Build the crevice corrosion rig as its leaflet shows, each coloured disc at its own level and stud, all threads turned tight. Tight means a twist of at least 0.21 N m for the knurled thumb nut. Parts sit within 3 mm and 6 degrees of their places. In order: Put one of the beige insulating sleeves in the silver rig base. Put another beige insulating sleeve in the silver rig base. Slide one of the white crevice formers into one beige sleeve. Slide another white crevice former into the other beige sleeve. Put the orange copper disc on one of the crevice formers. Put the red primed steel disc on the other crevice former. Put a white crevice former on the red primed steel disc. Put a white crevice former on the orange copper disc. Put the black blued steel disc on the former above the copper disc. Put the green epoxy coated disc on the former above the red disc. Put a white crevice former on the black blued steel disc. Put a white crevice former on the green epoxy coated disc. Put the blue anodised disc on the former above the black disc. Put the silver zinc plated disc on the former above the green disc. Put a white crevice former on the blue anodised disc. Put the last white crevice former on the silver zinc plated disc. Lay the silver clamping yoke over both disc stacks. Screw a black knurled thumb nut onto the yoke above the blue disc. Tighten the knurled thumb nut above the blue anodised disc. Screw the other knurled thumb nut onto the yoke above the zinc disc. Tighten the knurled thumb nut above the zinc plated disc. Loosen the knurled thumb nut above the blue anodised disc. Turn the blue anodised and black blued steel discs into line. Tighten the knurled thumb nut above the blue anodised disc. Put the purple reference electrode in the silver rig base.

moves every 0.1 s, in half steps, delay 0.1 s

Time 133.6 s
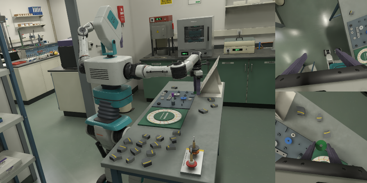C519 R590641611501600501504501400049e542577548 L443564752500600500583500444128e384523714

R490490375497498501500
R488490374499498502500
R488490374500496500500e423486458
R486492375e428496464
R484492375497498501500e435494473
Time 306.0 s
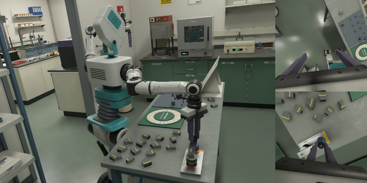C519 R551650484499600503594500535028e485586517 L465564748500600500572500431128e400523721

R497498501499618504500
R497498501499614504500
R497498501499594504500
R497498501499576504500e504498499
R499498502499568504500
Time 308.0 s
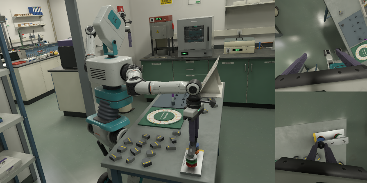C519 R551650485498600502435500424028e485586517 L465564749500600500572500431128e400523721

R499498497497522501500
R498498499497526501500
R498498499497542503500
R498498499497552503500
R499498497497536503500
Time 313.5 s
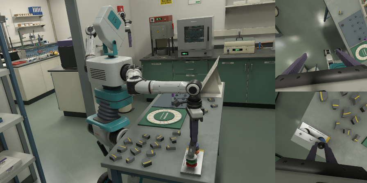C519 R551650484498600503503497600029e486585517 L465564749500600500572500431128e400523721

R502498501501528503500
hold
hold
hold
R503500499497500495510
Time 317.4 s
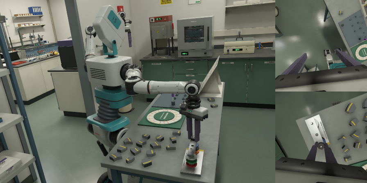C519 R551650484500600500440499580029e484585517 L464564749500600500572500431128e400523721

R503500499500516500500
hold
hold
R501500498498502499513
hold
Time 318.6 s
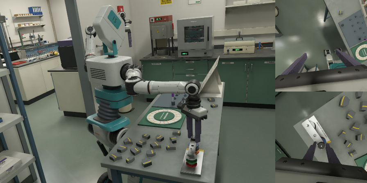C519 R551650484500600500454500589042e484585517 L465564749500600500572500431128e400523721

hold
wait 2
R500500500500500500496
hold
R500500500500500500496
hold
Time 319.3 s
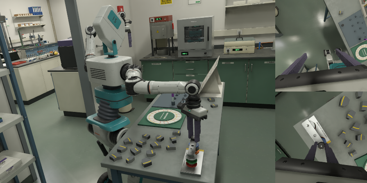C519 R551650484500600500454500589034e484585517 L465564749500600500572500431128e400523721

R503500499500500500496
hold
R503500499501500498496
hold
R501500498500498500500
R501500498500482500500
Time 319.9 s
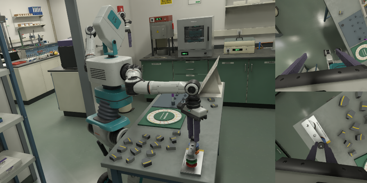C519 R551650484500600500453500589029e484585517 L464564749500600500572500431128e400523721

R503500499500468500500
R501500498500478500500
R501500498498492499500
hold
hold
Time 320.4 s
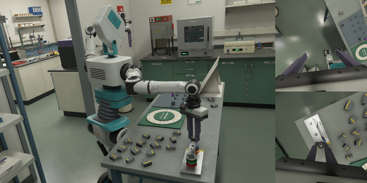C519 R551650484500600500441500581029e484585517 L464564749500600500572500431128e400523721

R501500498500482500505
R501500498500468500500
R499500497498476499500
hold
hold
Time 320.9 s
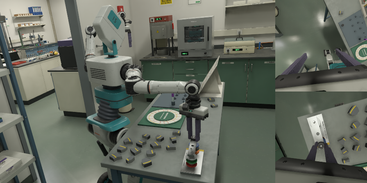C519 R551650484500600500429500570028e484585517 L465564749500600500572500431128e400523721

hold
hold
R501500498500482500500e497506501
R501500498500468500500
R501500498500476500500
hold
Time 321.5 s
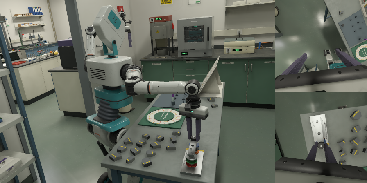C519 R551650484500600500419500559028e484585517 L464564749500600500572500431128e400523721

hold
R501500498498482499500
R501500498498466499500
R501500498500474500500
hold
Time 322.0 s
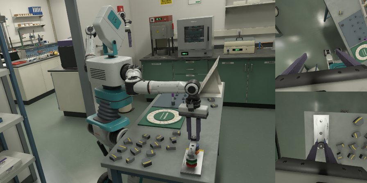C519 R551650485500600500411500546028e484585517 L464564749500600500572500431128e400523721

hold
R501500498500482500500
R501500498498468499500
R501500498498476499500
hold
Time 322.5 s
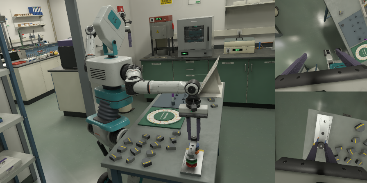C519 R551650485500600500405500531028e484585517 L464564749500600500572500431128e400523721

hold
R501500498500452500490e500508500
R501500498500404500500
R501500498500388500500
R501500498498388499500e498504499
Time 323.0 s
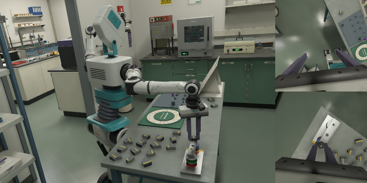C519 R551650485500600501401500485028e484586517 L464564749500600500572500431128e400523721

R501500498500388500500
R501500498500388500500
R501500498501388498500e500500500
R503500499501388498500
R503500499501388498500e500502500
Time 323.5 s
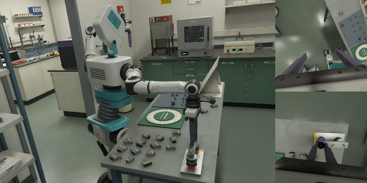C519 R551650484500600501465500406028e484585517 L464564749500600500572500431128e400523721

R503500499501388498500
R503500499501388498500e503504499
R503500499501388498500
R503500499501388498500
R503500499500388500500e497504501
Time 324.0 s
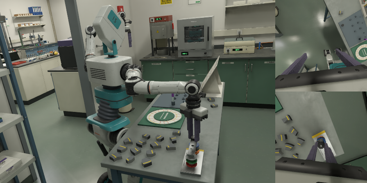C519 R551650484500600500565500424028e484586517 L464564749500600500572500431128e400523721

R502500501500388500500
R502500501500390500500
R500500500500390500500e500502500
R500500500500388500500
R500500500500388500500
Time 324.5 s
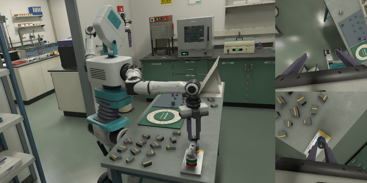C519 R551650484500600500598500520028e484586517 L464564749500600500572500431128e400523721

R500500500500394500500e503502499
R500500500500424500500
R500500500500458500500
R500500500500482500500
hold
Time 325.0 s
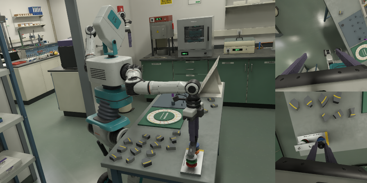C519 R551650484500600500561500579028e484586517 L465564749500600500572500431128e400523721

hold
R500500500500500500536
hold
hold
hold
hold
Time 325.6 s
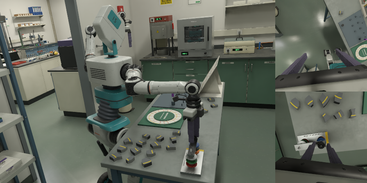C519 R551650484500600500561500579060e484586517 L465564749500600500572500431128e400523721

hold
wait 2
R500500500500544500500
R500500500500588500500e500502500
R500500500500600500500
R500500500500602500500
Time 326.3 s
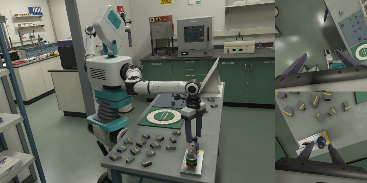C519 R551650484500600500588500547064e484586517 L464564749500600500572500431128e400523721

R500500500500602500500e500502500
R500500500500596500500
R500500500500570500500
R500500500500540500500
R500500500500516500500
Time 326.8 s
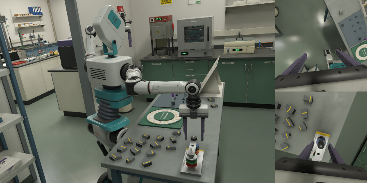C519 R551650484499600500596501472064e484585517 L465564749500600500572500431128e400523721

hold
hold
R501512498501500498500
R501528498
R500544500e500526500
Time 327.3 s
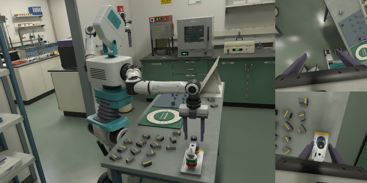C519 R551652484500600500594500465064e484587517 L464564749500600500572500431128e400523721

R500556500e497532501
R500556500498500499500
R500550500
R500534500
R500516500
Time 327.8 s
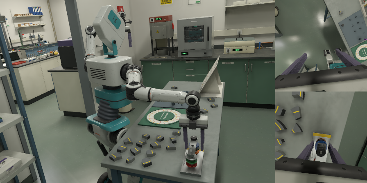C519 R551666484500600500594500465064e484593517 L464564749500600500572500431128e400523721

R500506500
hold
hold
R500500500500500500497
hold
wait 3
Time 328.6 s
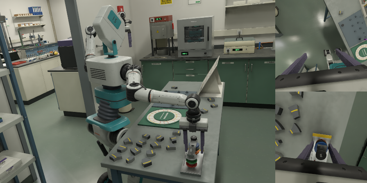C519 R551667484500600500594500465061e484593517 L465564749500600500572500431128e400523721

R500500500500500500497
hold
R500500500500500500497
hold
R500500500500500500497
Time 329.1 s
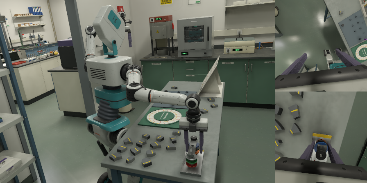C519 R551667484500600500594500465055e484593517 L465564749500600500572500431128e400523721

hold
R500500500500500500497
hold
R500500500500500500497
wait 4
R500500500500490500500
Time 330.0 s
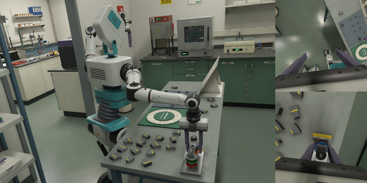C519 R551667484500600500594500465050e484593518 L465564749500600500572500431128e400523721

R500500500500480500500
R500500500500478500500
R500500500500480500510
R500500500500486500500
hold
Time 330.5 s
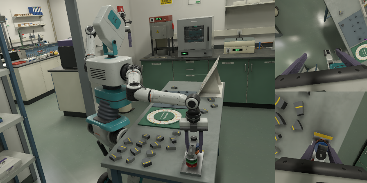C519 R551667484500600500598500481050e484593517 L465564749500600500572500431128e400523721

hold
hold
hold
R500488500
R502472501e503494499
R500454500e498488499
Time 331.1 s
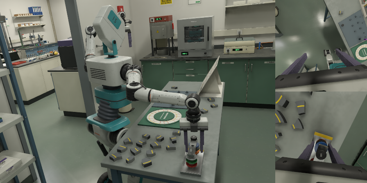C519 R551665484500600500598500482060e484592517 L465564749500600500572500431128e400523721

R500442500
R500442500
R499452502
R499468502
R500484500
